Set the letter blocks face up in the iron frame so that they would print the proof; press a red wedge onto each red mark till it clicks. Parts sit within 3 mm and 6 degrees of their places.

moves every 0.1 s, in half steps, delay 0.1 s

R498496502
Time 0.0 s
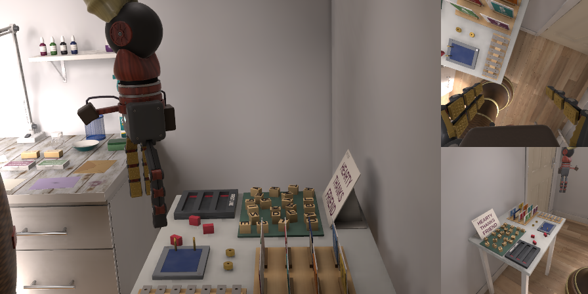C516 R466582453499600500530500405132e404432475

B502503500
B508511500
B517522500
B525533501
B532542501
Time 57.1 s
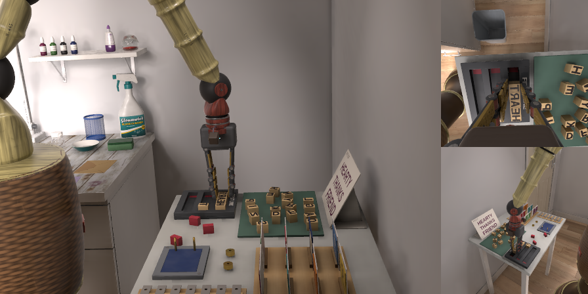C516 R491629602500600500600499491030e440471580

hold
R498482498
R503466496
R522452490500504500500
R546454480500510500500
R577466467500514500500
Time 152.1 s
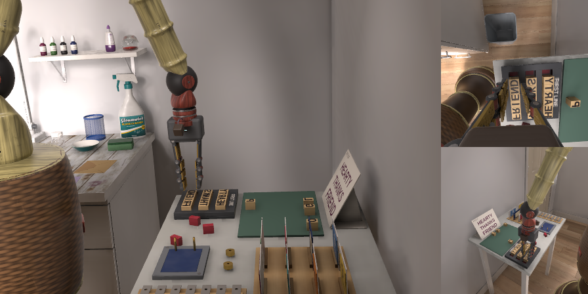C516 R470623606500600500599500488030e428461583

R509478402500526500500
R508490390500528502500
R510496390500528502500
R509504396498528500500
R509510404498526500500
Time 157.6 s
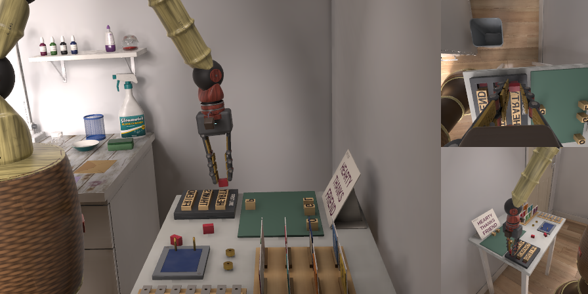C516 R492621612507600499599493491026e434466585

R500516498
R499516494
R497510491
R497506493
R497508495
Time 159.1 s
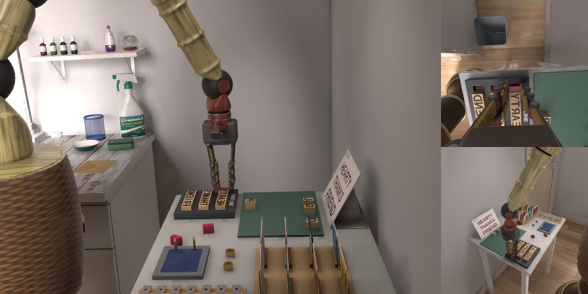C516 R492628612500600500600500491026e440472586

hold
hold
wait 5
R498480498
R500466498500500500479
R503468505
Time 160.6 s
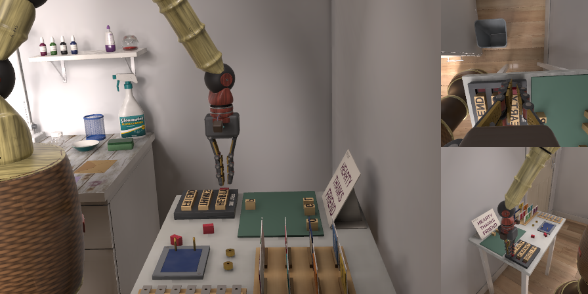C516 R494625616499600499600501491005e439471587

R498508498
R498508498
R498512498
R498512498
R498514498
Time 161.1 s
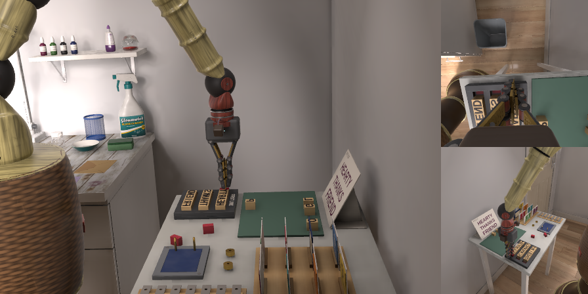C516 R494628616500600499600500491000e440473587

R498518498
R498518498
R498514498
R498498498
R497482495502500500526
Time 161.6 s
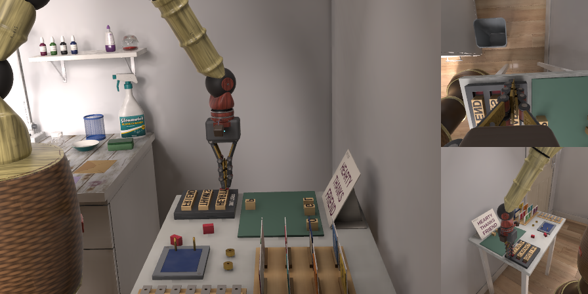C516 R494628616499600499600501491000e441474588

R494474489502500498500
R489474482
R488486477
R491496480500500500530
R496500487
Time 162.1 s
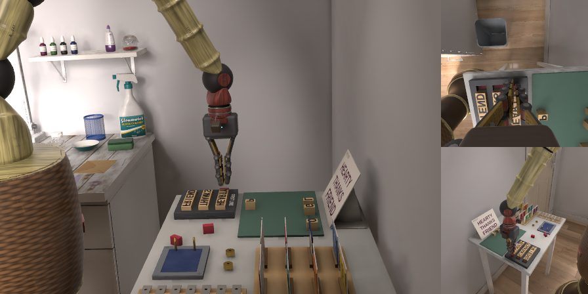C516 R493624613500600499600500491007e438470585

hold
hold
hold
hold
hold
R498504498
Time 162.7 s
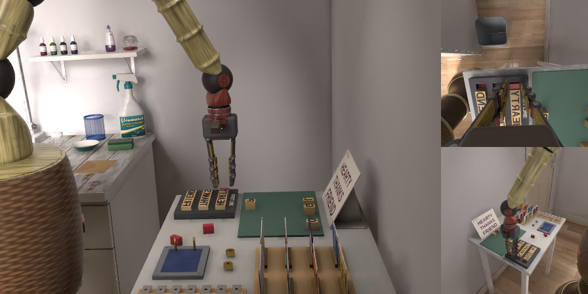C516 R492625612500600499600500491030e438470585

R500510498
R498516498
R500514498
R498508498
hold
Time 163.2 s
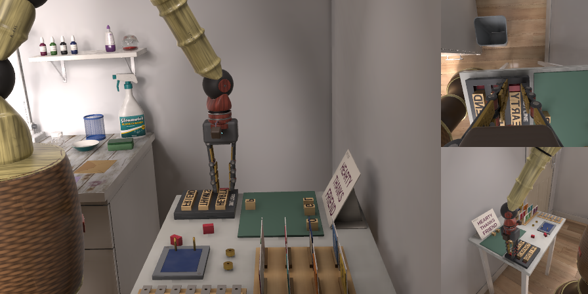C516 R492628612499600499600501491030e440472586

hold
R498496498500500500491
hold
hold
hold
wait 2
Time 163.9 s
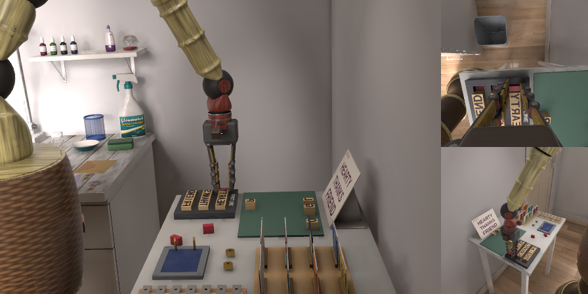C516 R492628612499600499600501491026e440472586

hold
hold
R498494498
R498492498
R498490498
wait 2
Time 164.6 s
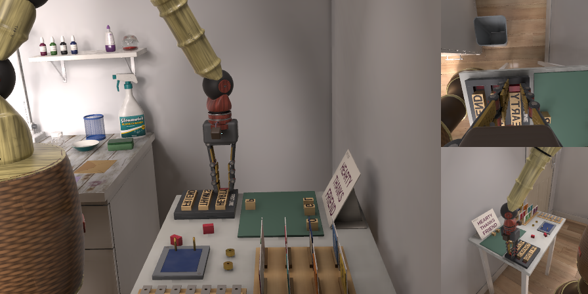C516 R492628612499600499600501491025e440472586

R498490498500500500510
R498490498500500500505
hold
hold
R498490498
R500482498
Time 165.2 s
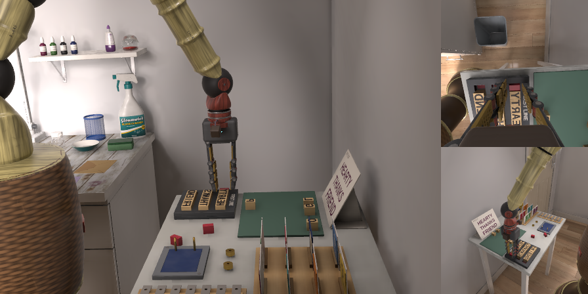C516 R492627612500600499600500491034e439471585

R499468486500498500500
R491458460500496500500
R486460430502492500500
R481470401502490500500
R480486385500490500500
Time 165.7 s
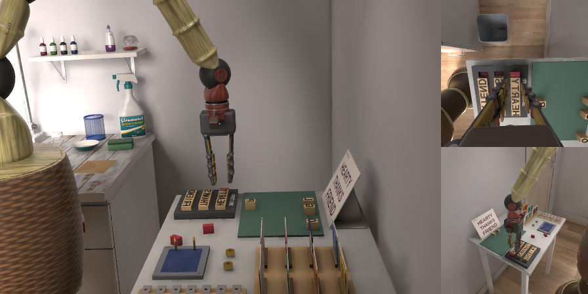C516 R491620603500600500600500495030e436465580

R479494380498490500500
R479498382498490500500
R479498382498490502500
R479500382498490502500
R480506385498490500500
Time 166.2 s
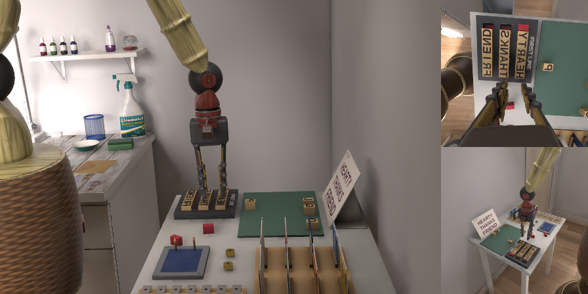C516 R486619574499600500600501504030e434459564

R483514403498492500500
R488520433498494500500
R492520464
R497512485
hold
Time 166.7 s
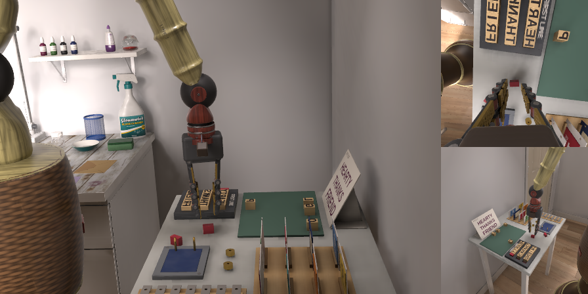C516 R482623556499600500600501509030e435460553

hold
hold
hold
R498508500500498500500
R498518500
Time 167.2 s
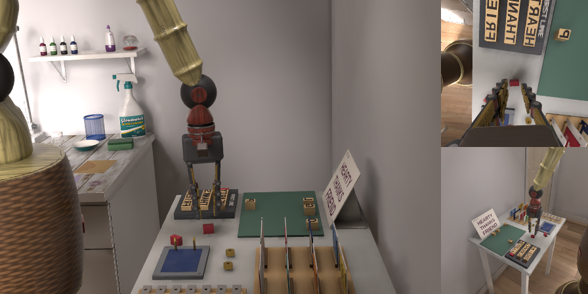C516 R482623556500600500600500509030e435461553

R496526499
R498524500
R498520500
R498514500
hold
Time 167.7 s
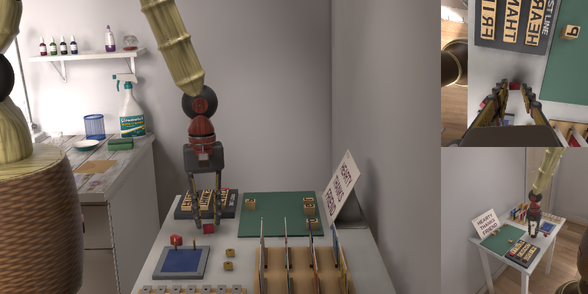C516 R482629556499600500599501510030e439465553

R498500500
hold
R498498500500500500493
hold
hold
hold
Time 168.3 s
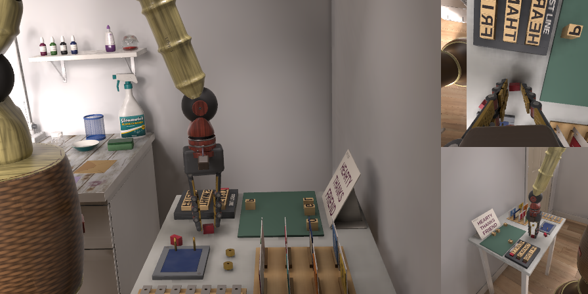C516 R482630556499600500599501510029e440466553

R498496500
hold
R498492500
R498482500
R498466500
R498452500
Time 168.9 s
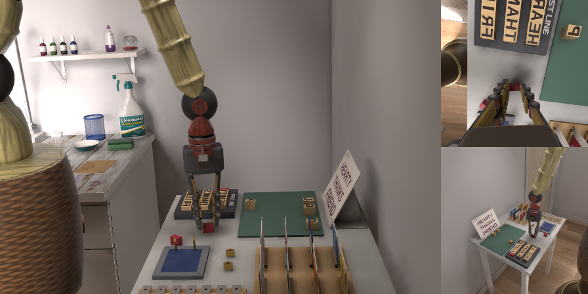C516 R482629556499600500599501510025e439465553

R498446514500502500500
R497450540500504500500
R497464573500508498500
R496478599500510498500
R496488615501510496500
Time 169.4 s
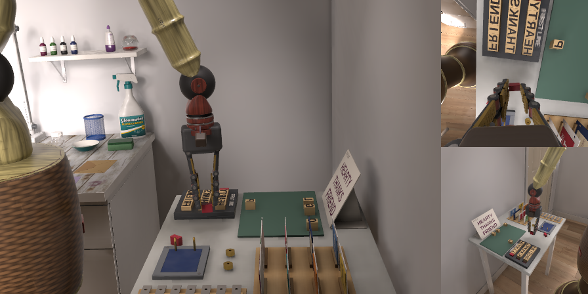C516 R482618563500600499600500507025e432457557

R495494619501510496500
R493498619501510494500
R493498617501510494500
R494500615503510494500
R494504611503510496500
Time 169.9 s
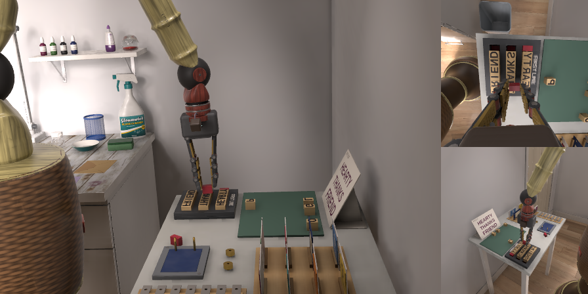C516 R481617592504600498600496498025e428458573

R496512593503508496500
R498518567502506498500
R498518536504504499500
hold
R498500500
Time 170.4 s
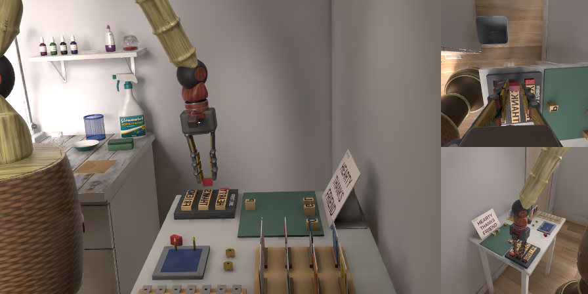C516 R481621613507600498599493492025e428463585

hold
hold
R498508498
R501516496
R499516494
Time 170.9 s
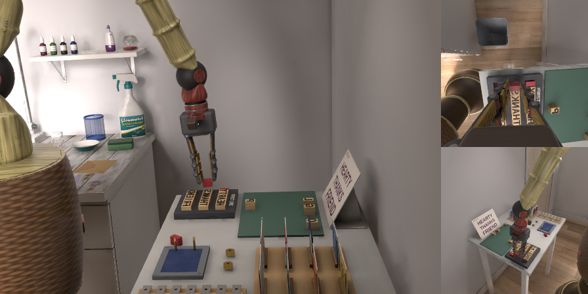C516 R481622614507600499599493491025e429463586

R499510492
R497508493
R497508495
R500506500500500502500
R502506500499500504500
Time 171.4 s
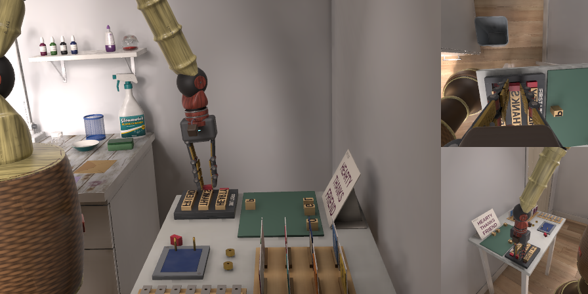C516 R481626613507600499599493491025e431466586

R502508500501500506500
R502506498501500506500
R500502498501500506500
R500500498501500506504
R500498498501500504500
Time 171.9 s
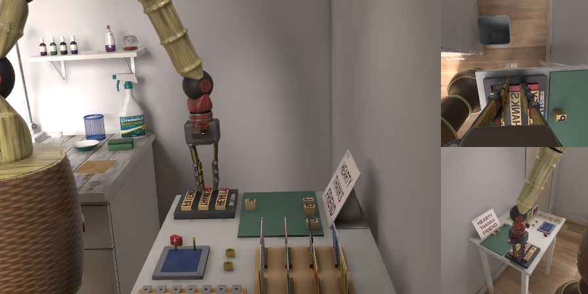C516 R481628613502600499600498491025e434468587

hold
R498496498
hold
hold
hold
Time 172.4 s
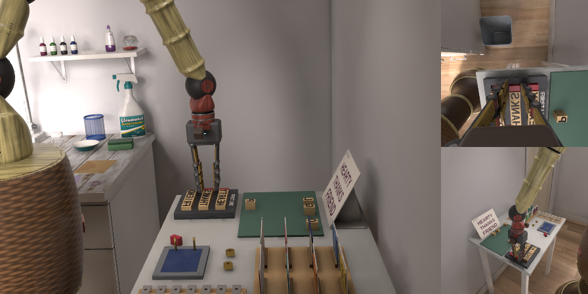C516 R481628613500600499600500491030e434469587

hold
R498482498
R500468498500500500479
R503470505
R504486513500500502470
R507500518
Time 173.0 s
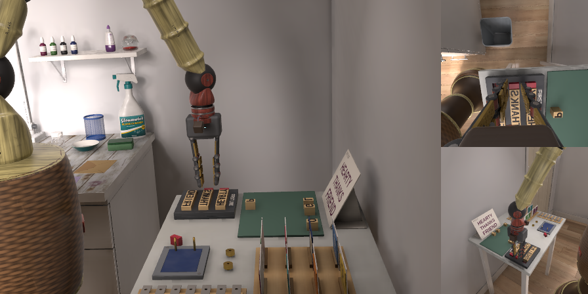C516 R482624614500600499600500491030e432466586

R507506518
R504508511
R500508502
R498508498
R499508496
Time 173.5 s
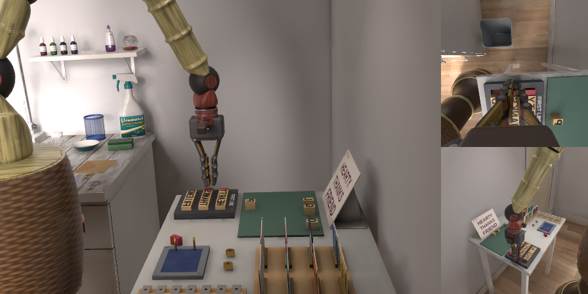C516 R483626617499600499600501491000e434469588

R498510498
R498512498
R498514498
R498518498
R498518498
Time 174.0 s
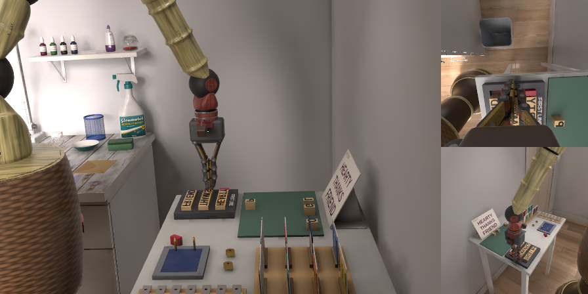C516 R483628617499600499600501491000e435470589

R498514498
R498498498
R496482497502500498526
R494474491
R491474484
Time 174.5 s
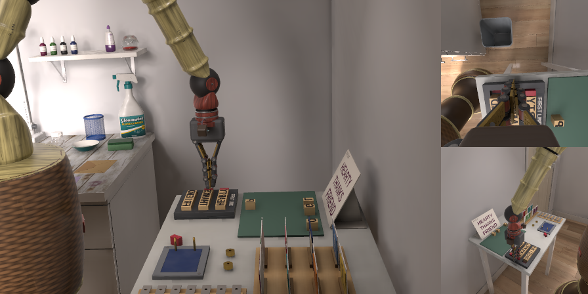C516 R483627617499600499600501491000e435470589

R488486477
R491496480500500500530
R496500487
hold
hold
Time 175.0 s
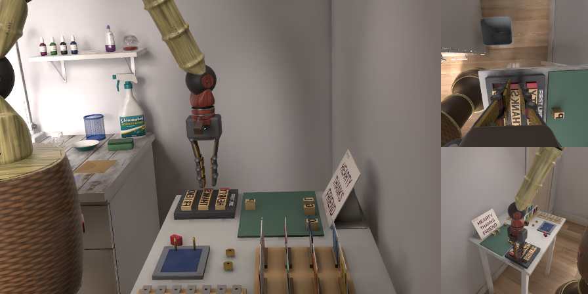C516 R482625613500600499600500491022e433467586

hold
hold
hold
R498504498
R498510498
R498516498
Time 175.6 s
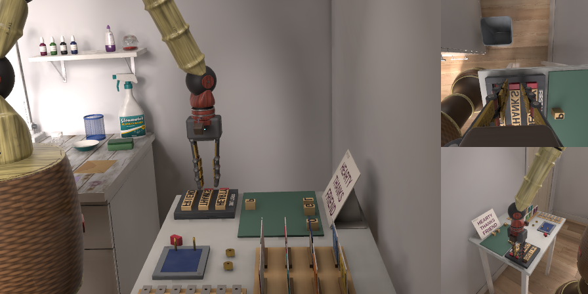C516 R481626613499600499600500491030e433467586

R500514498
hold
R498500498
hold
R498496498502500500491
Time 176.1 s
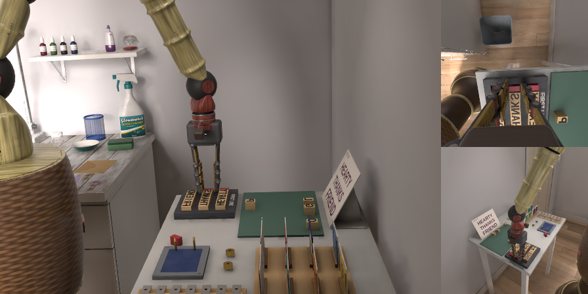C516 R481628613500600499600500491030e435469587

hold
R498498498500500500500
R498498498
hold
hold
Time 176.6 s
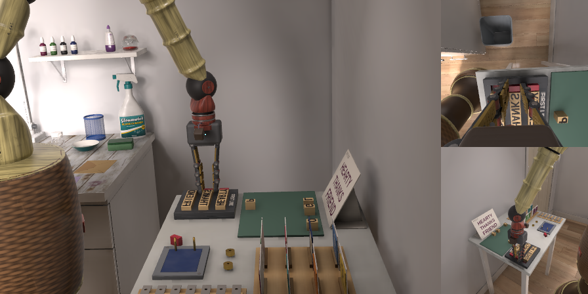C516 R481629613499600499600501491026e435469587

hold
hold
R498494498
R498490498
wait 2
R498488498500500500510
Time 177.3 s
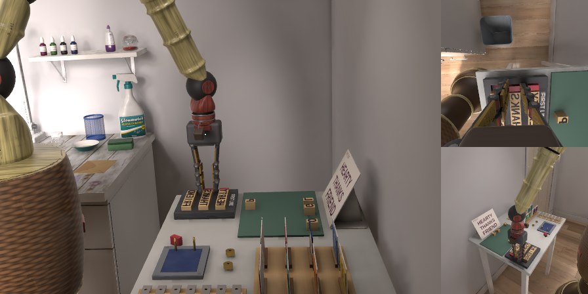C516 R481629613499600499600501491025e435469587

R498488498500500500505
hold
hold
R498494498
hold
R500494498
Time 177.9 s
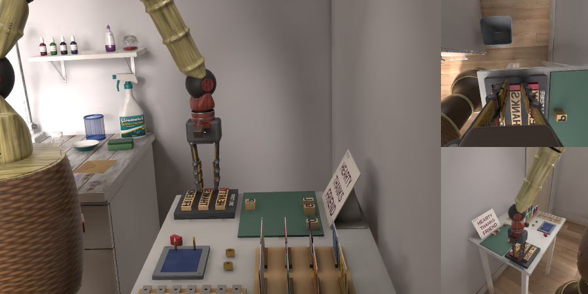C516 R481627613500600499600500491030e434468586

R498482498
R496466487500504500500
R492458466500510500500
R485460438502516500500
R479472413502520500500
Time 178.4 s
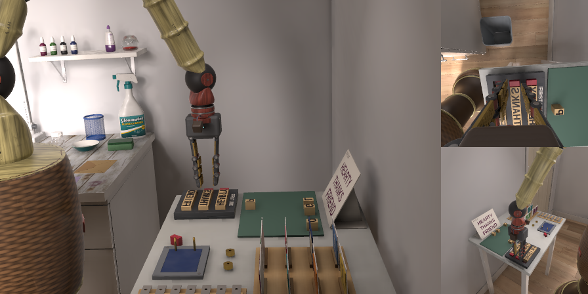C516 R481622611499600499599500488030e432464584

R476484396500524500500
R475492392498524500500
R473496391498524500500
R473498391498524500500
R475496392498524500500
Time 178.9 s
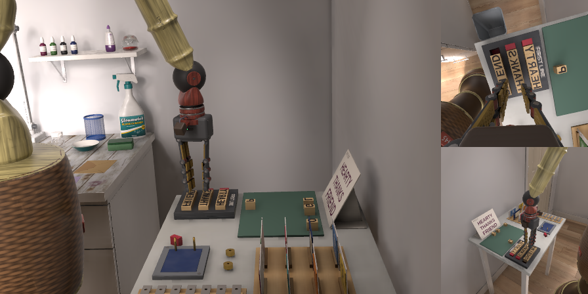C516 R475619587500600500595500469030e428457570

R475498392498524502500
R475498390498524502500
R475500390498524500500
R474502394498524500500
R474506398498522500500
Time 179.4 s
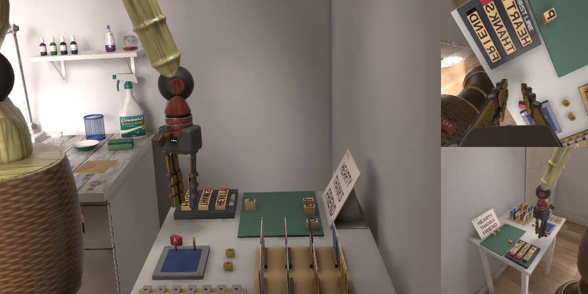C516 R469619560499600500587501450030e426454555

R479514415498518500500
R486522443498514500500
R493520470496510501500
R496510487
hold
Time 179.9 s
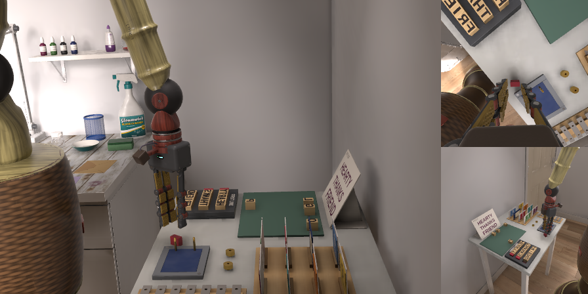C516 R464623542499600500578501438030e427456544

hold
hold
hold
hold
R500498502
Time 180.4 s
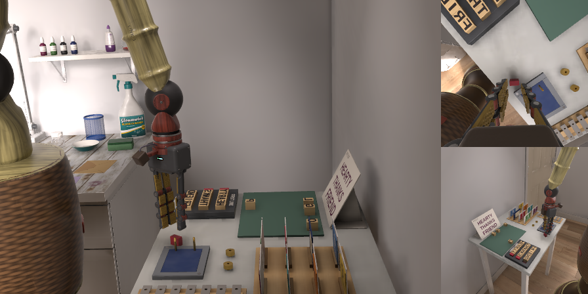C516 R464623541499600499578500437030e427456544

hold
hold
hold
R498506500502504498500
R498516500502506498500
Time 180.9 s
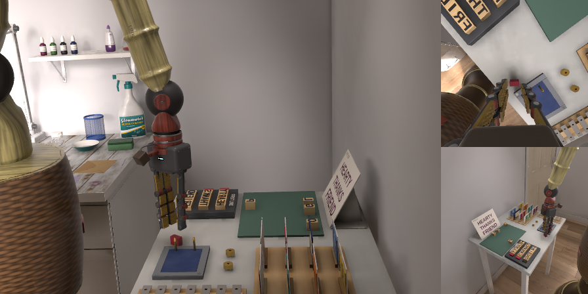C516 R464623542499600499578500437030e427457544

R498524500
R500524502
R500520502
R498514500
R496508499
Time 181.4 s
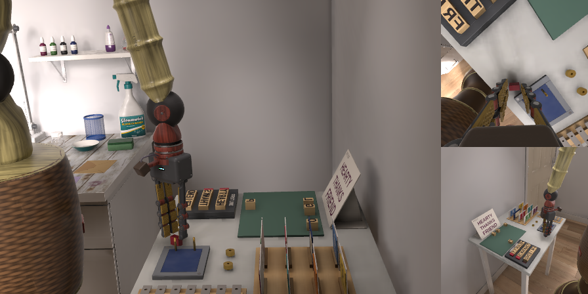C516 R465629542500600500576500435030e431461544

hold
hold
R498496500500500500493
hold
hold
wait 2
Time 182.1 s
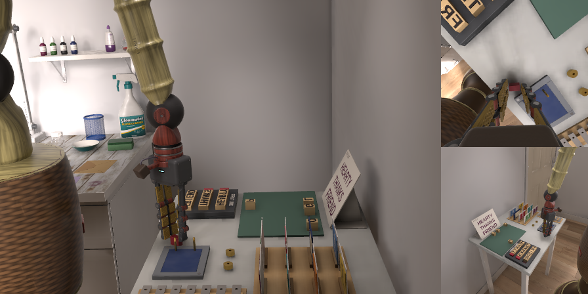C516 R464630542499600500576500435029e432462544

hold
R498496500
R498488500
R498476500
R498458500
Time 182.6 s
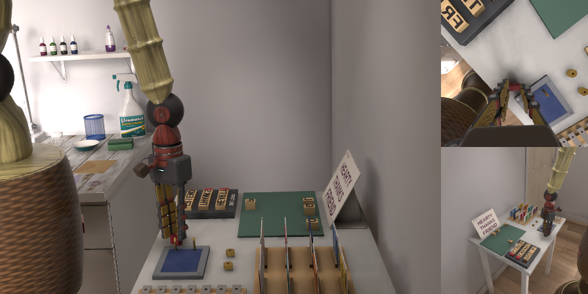C516 R464629542500600500576500435026e432461544

R499446504
R502446523500494500500
R501458549500486500500
R504474578500480500500
R507484597498476498500
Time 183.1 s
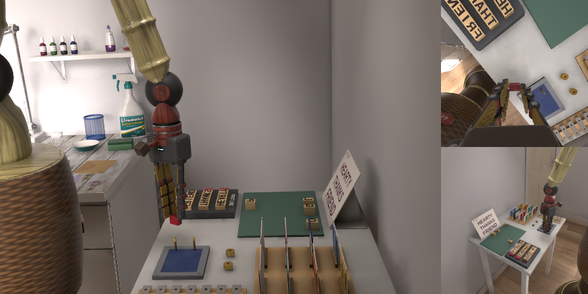C516 R465618548500600500580500440026e424454547

R507492607500474498500
R505496609501474496500
R505498609501474496500
R503498608501474496500
R505496609503476496500
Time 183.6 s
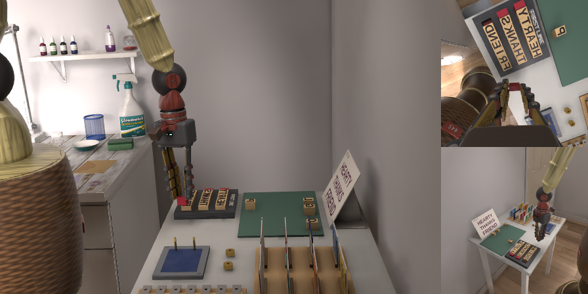C516 R467617574503600498591497459026e422453562

R505498607503476496500
R505500607500474498500
R505500607500474498500
R506504603501476496500
R504510590503478496500
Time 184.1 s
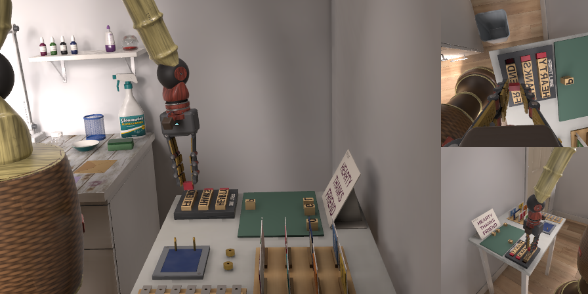C516 R469618602506600497598494480026e421456577

R504516568502482498500
R502518543502486500500
R501512518
hold
hold
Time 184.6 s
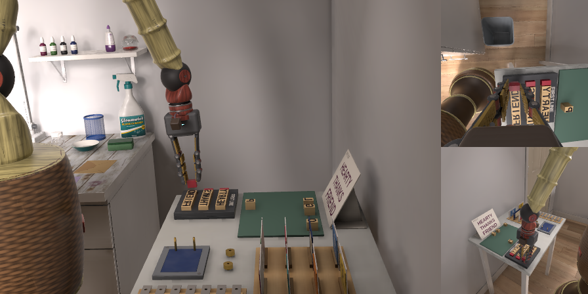C516 R470621615507600498599493491026e423461587

hold
R498498498
hold
R498498498
R499498496
hold
